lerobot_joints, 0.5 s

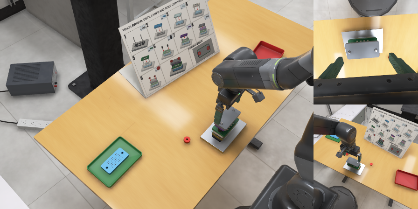R joints 7 22 108 1 50 -9, 406 -106 927, 0 1 -100, -2 100 1, 110. Torso joints 421. Base. Camera 133 565 1863, 40 -45 -80, -75 -66 0
{"j1.pos": 7.0, "j2.pos": 21.6, "j3.pos": 108.2, "j4.pos": 0.7, "j5.pos": 50.2, "j6.pos": -8.6, "grip.pos": 100, "t1.pos": 421.5, "forward.pos": 0.0, "left.pos": 0.0, "turn_left.pos": 0.0}

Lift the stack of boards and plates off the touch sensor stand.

{"j1.pos": 8.1, "j2.pos": 23.3, "j3.pos": 109.6, "j4.pos": 0.1, "j5.pos": 47.3, "j6.pos": -9.5, "grip.pos": 100, "t1.pos": 421.4, "forward.pos": -0.1, "left.pos": 0.1, "turn_left.pos": 0.0}
